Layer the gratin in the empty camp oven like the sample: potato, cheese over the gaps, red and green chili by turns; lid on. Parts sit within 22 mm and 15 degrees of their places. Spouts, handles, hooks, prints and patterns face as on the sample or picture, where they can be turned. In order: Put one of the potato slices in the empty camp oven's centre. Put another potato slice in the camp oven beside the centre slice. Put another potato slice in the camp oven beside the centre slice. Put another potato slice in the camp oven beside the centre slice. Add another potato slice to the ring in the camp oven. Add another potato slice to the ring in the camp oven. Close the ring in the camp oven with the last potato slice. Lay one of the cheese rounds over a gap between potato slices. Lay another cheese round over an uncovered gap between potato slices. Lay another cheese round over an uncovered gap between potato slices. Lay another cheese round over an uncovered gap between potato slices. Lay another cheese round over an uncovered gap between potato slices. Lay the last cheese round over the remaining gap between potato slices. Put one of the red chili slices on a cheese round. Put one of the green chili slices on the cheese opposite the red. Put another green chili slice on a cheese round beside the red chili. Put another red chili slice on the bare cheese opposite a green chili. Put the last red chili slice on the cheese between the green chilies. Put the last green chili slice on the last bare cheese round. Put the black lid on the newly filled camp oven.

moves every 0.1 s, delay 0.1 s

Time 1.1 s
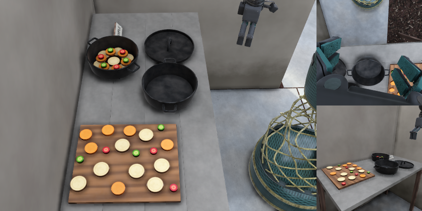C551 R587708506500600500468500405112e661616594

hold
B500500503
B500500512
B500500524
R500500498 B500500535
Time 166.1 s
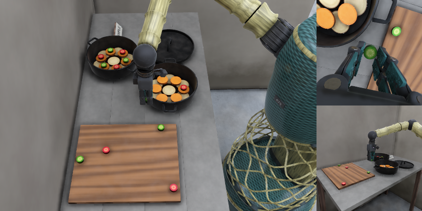C551 R491764482499600499499499400029e528679593

R511500546501499499500
R510500543501498499500
R509501537
R508502532501499500500e519521530
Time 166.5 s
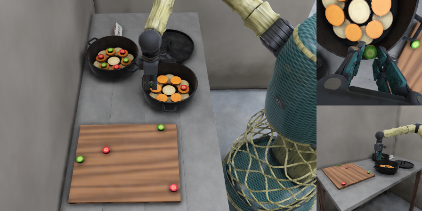C551 R496765502500600499501499400029e538686611

R506503526501499500500
R505505521
R504507515
R503508508
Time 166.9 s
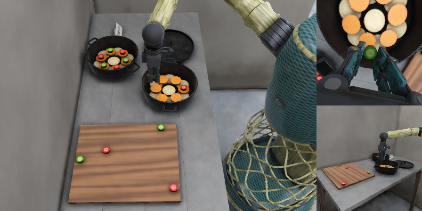C551 R497767510500600500502500400029e544694620

R501505503
hold
hold
hold
R500511499
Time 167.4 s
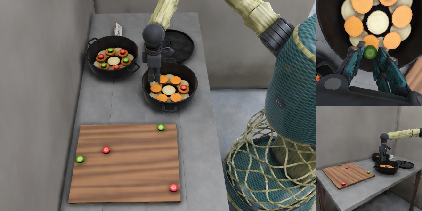C551 R497768511500600500502500400029e544695621

R500522499500499500500
R501528500
R501526500e496509500
R501521500
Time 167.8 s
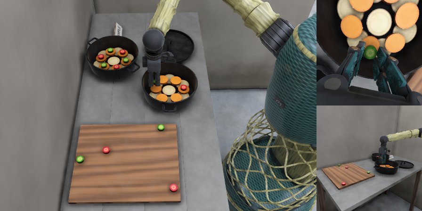C551 R497779511500600500503500400029e542697620

R500513499
R501506499
hold
hold
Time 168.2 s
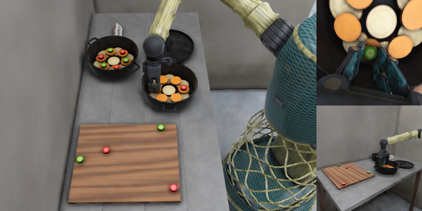C551 R498783511500600500503500400029e541698620

hold
R500500500500500500512
hold
hold
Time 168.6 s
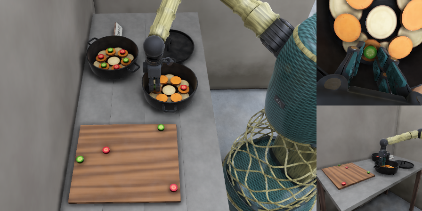C551 R497783511500600500503500400041e542698620

hold
R500497499
R500488499
R500476498
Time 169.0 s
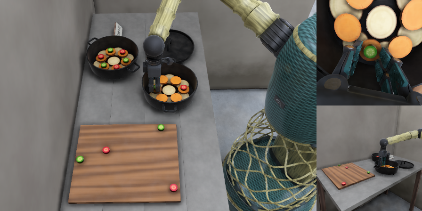C551 R497781511500600500503500400041e542698620

R501464491500498500500
R502459480500494500500e494479486
R504469464501490500500e483473473
R505484451500486500500e475469459
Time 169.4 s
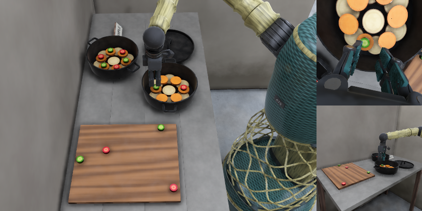C551 R498766503500600500511500401041e539689614

R505494444500485500500e471470452
R506498444500485500500e472476450
R506500444499484500500e473481448
R506502445499484500500e475484449
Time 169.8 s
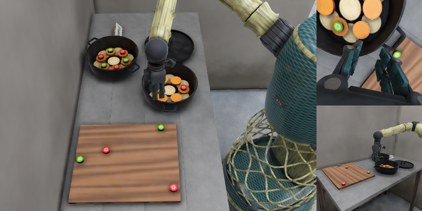C551 R501764478500600501534501406041e527677592

R505505450499486500500e479488454
R505509456499488500500e481495458
R503517467499491500500e484502467
R502524478499494500500e487505475
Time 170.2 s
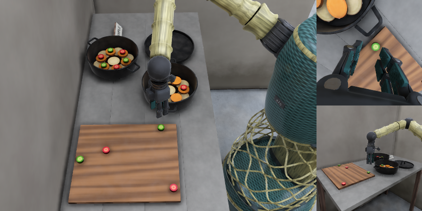C551 R503770459500600501551501414041e519674573

R501526489e490509486
R501524496e493509493
R500518500e495509497
R500513500
